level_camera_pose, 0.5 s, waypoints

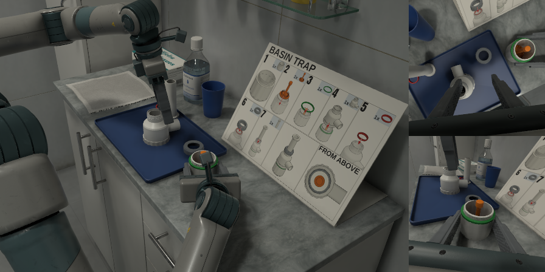R 9 630 831, -10 33 94, 100 0 10, 71. L -93 543 956, 19 98 3, 26 -2 -96, 70. Base. Camera 660, 1 54 84, 100 -2 0
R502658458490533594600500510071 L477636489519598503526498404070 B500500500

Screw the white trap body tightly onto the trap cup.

R502658458491533594599500510061 L469635500500600500532499405070
